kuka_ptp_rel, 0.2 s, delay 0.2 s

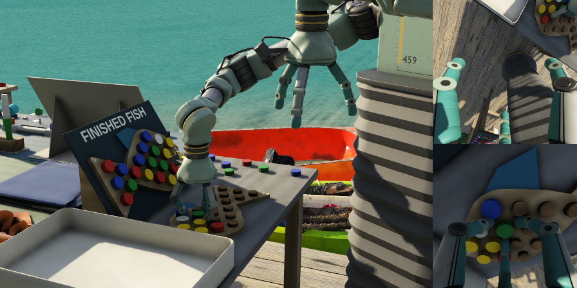R joints 52 48 -69 87 -144 96 37, 492 -328 26, 0 0 -100, -88 48 0, 45, tips 0 -30 146, 25 14 146, -28 16 146. L joints 100 13 -86 98 -119 117 -43, 452 -7 340, 0 0 -100, 0 -100 0, 142, tips 0 82 147, 71 -41 147, -71 -41 147. Torso joints 477. Base. Camera 1198 739 601, -56 -78 -30, -81 58 -1

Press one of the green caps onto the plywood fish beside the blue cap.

R: PTP_REL {A1 0.98, A2 0.65, A3 -0.13, A4 1.44, A5 0.13, A6 1.33, A7 0.14}
R: GRIP(48.1)
R: SET_index({index_x 1.0, index_y 0.3, index_z -0.6})
R: SET_middle({middle_x 1.9, middle_y 0.1, middle_z -0.6})
